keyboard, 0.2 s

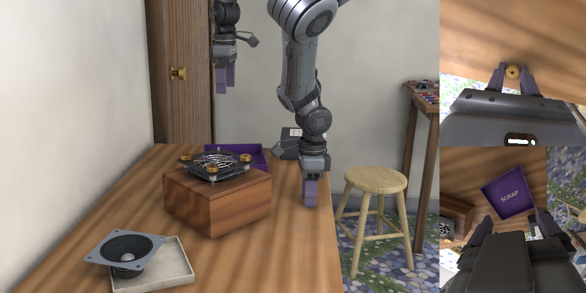R 13 264 1311, 0 100 0, 26 0 97, 94. L 216 493 1017, 0 100 0, 5 0 100, 35. Base. Camera 508, -1 33 94, 100 2 0

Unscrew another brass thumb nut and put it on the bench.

L> r7
